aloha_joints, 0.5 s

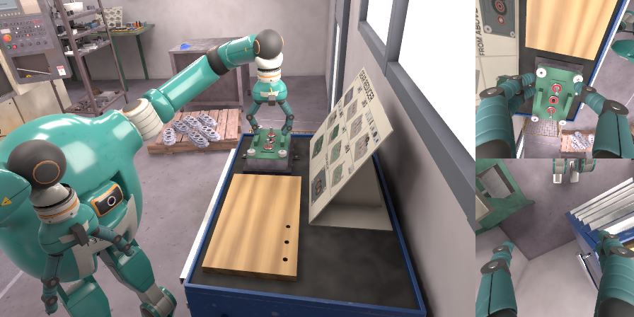R joints 109 68 -55 122 114 -103 -6, 367 -149 1074, 0 0 -100, 0 100 0, 126, tips 0 -75 146, 12 74 147, -12 74 147. L joints 116 105 -74 104 -68 106 -118, 397 420 1113, 0 0 -100, -84 -55 0, 60, tips 0 39 146, 12 -38 146, -12 -38 147. Torso joints 437. Base. Camera 842 -281 1534, -54 66 -52, 80 59 -8
[2.022, 1.825, -1.283, 1.815, -1.181, 1.856, -2.056, 0.48, 0.000, 0.039, 0.146, 0.012, -0.038, 0.146, -0.012, -0.038, 0.147, 1.903, 1.183, -0.957, 2.134, 1.985, -1.800, -0.108, 1.00, 0.000, -0.075, 0.146, 0.012, 0.074, 0.147, -0.012, 0.074, 0.147, 0.437, 0.000, 0.000, 0.000]

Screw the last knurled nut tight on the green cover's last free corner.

done
